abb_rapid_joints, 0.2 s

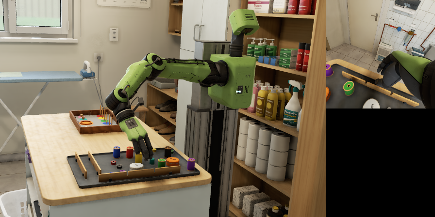R joints -44 106 48 55 121, 458 -634 89, 9 30 -95, 100 -7 7, 20, tips 15 29 124, 24 64 125, 6 64 125, -10 40 66. Torso joints 627. Base. Camera 1644 -1159 574, -87 43 -24, 43 90 5
MoveAbsJ [-43.6,106.5,47.5,54.6,120.8], vmax, fine, tool0;
g_MoveTo 20.0;
Set_thumb [15.1,29.4,124.4];
Set_index [23.6,64.2,125.0];
Set_middle [6.0,64.5,125.0];
Set_ring [-9.9,40.2,65.8];
Set_torso [626.8];
Set_base [0.0,0.0,0.0];

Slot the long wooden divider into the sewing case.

MoveAbsJ [-44.5,106.1,48.9,51.8,119.7], vmax, fine, tool0;
g_MoveTo 20.1;
Set_thumb [14.7,29.4,124.3];
Set_index [23.7,64.4,125.1];
Set_middle [6.0,64.7,125.1];
Set_ring [-9.8,40.1,66.2];
